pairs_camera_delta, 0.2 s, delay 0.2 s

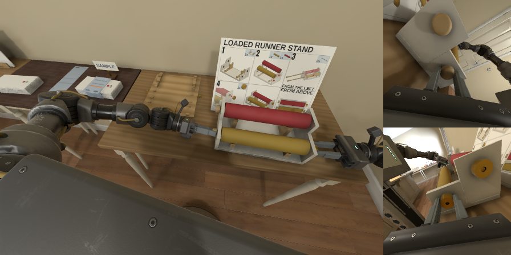R 441 76 532, -97 -7 22, 21 -70 69, 29. L 80 18 575, 97 25 0, -4 17 -98, 31. Base. Camera 527, 0 -59 -81

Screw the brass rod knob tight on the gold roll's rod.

R: position x=+0 y=+0 z=+1 rotation rx=-46.5 ry=-2.8 rz=+11.0 grip=-5 | L: position x=+0 y=+0 z=+0 rotation rx=+39.5 ry=+10.4 rz=+0.3 grip=-6 | base forward=+0 left=+0 turn_left=+0.0
